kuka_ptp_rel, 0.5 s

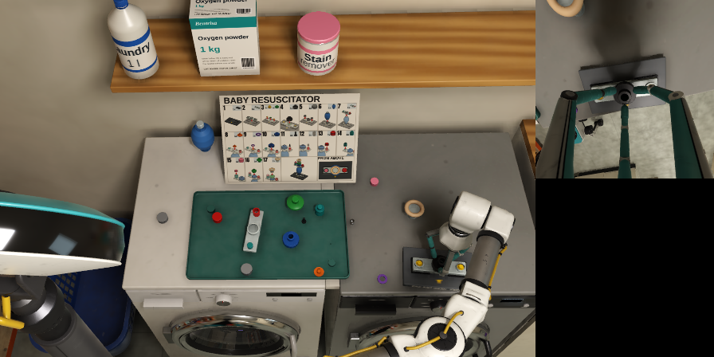R joints 85 78 -88 52 -89 86 -72, 479 -702 66, 0 0 -100, -69 -72 0, 37, tips 0 -25 199, 22 12 200, -22 12 199. Torso joints 361. Base. Camera -200 -289 1564, 54 5 -84, 3 -100 -4

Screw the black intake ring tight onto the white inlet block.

PTP_REL {A1 -1.73, A2 -0.08, A3 2.62, A4 0.04, A5 -1.14, A6 0.41, A7 -64.19}
GRIP(31.8)
SET_thumb({thumb_x 0.0, thumb_y 3.0, thumb_z 0.0})
SET_index({index_x -4.6, index_y -2.0, index_z -0.9})
SET_middle({middle_x 2.8, middle_y -1.3, middle_z 0.0})
